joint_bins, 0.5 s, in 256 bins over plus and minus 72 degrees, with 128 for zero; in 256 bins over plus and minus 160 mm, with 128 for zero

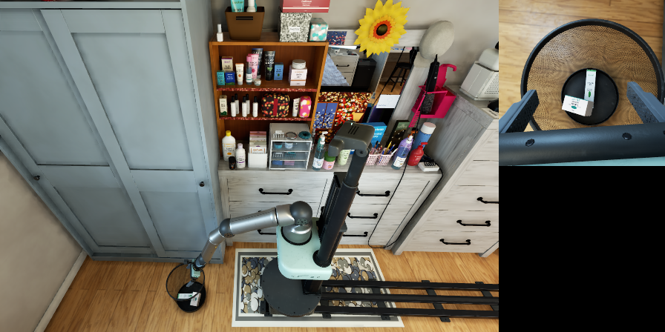R joints -1 104 0 55 153 14 18, 691 39 368, 56 12 -82, 21 -98 0, 110. Torso joints 450. Base. Camera 264 768 1961, 3 -76 -65, -100 -3 0

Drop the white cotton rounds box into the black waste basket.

119 98 116 177 136 148 131 255 127 128 128 128
